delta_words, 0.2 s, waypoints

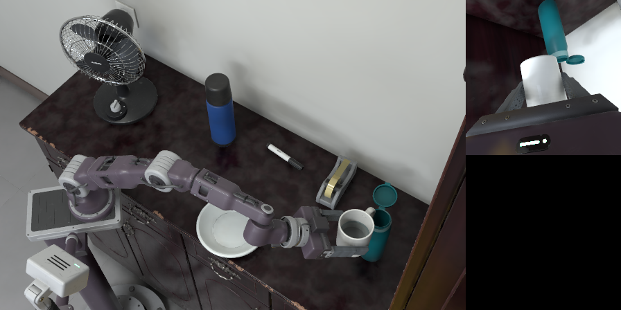R 207 1308 677, 89 43 17, -19 0 98, 78. Camera 1556, -5 82 57, 100 6 0

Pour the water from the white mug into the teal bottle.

R right 50 down 35 near 17 cw 18 close 10
